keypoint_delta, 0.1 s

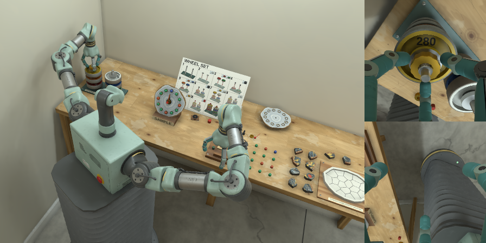R 263 1097 930, 0 100 0, -82 0 -58, 110, tips 0 -63 147, 54 31 147, -54 31 147. L -425 1239 1684, 0 100 -1, 61 0 80, 47, tips 0 32 146, 28 -15 146, -27 -15 146. Base. Camera 1409, 7 70 71, 100 -10 0

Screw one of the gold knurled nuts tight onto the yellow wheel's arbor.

R500500500504500503496500497t500499500i501500500m500501500 L500500499464500508536500494t500496500i497501500m503502500 B500500500
